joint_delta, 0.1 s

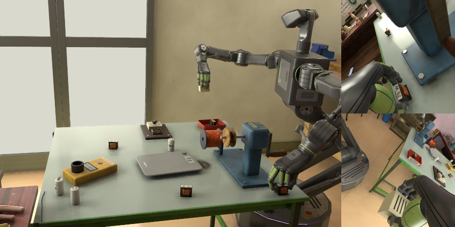R joints 76 56 -65 79 116 -93 -74, 474 -286 113, 0 0 -100, -17 99 0, 44, tips 14 18 124, 21 78 125, 4 78 126, -13 77 122, -28 74 109. L joints 89 101 -105 57 124 -47 -45, 289 761 26, 0 0 -100, -97 -23 0, 42, tips 15 -19 124, 23 -76 125, 6 -76 125, -10 -40 66, -22 -39 59. Torso joints 231. Base. Camera 665 1803 607, 1 -95 -31, -100 -2 4

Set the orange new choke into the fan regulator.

R500500500500500500501485t502542483i499474494m500486497r501494499l500500500 L500500500499500500500491t500496500i500506500m500505500r500500500l500500500 B500500500
